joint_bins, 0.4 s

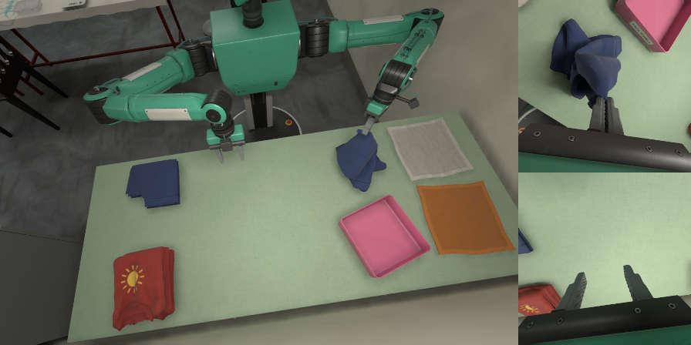R joints 111 41 -89 114 -83 93 -107, 535 -147 253, 25 0 -97, 0 100 -1, 59. L joints 123 81 -107 127 98 -76 87, 482 352 204, 34 -22 -91, 59 -71 39, 2. Torso joints 480. Base. Camera 916 -62 947, -41 0 -91, 14 99 -6

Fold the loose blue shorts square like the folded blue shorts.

128 128 128 128 128 128 128 137 148 104 131 115 139 107 89 5 128 128 128 128
